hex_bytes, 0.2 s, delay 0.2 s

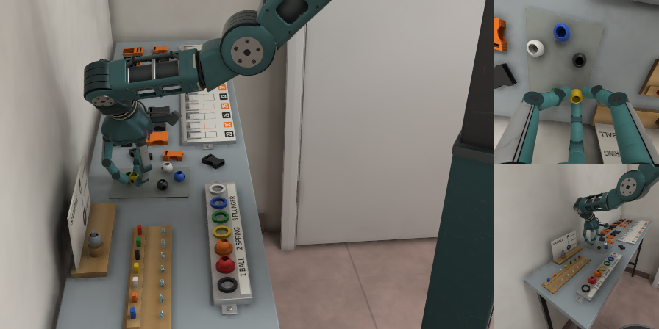R -228 697 1129, 0 100 0, -29 0 -96, 18, tips 0 -18 152, 16 9 152, -14 8 152. Base. Camera 738, 0 51 86, 100 0 0

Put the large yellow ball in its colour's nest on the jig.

92A8D07C88017FB531FA2800800800800800800800800800800800800
